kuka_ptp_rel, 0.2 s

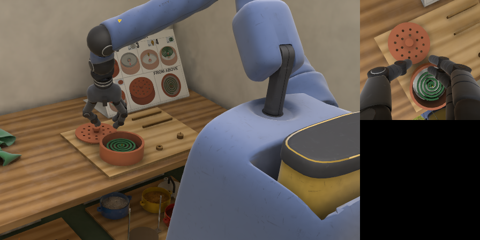R joints 123 12 -123 104 -71 10 -67, 790 -40 104, 26 -23 -94, -47 -88 8, 39, tips 0 -31 176, 15 30 178, -15 30 178. Torso joints 554. Base. Camera -548 738 912, 69 -57 -45, -60 -80 9

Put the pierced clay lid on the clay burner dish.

PTP_REL {A1 -0.82, A2 -3.44, A3 -2.53, A4 -3.57, A5 0.16, A6 -3.62, A7 -4.80}
GRIP(27.2)
SET_thumb({thumb_x 0.0, thumb_y 3.2, thumb_z -1.2})
SET_index({index_x 0.0, index_y -3.7, index_z -0.8})
SET_middle({middle_x 0.0, middle_y -3.7, middle_z -0.8})
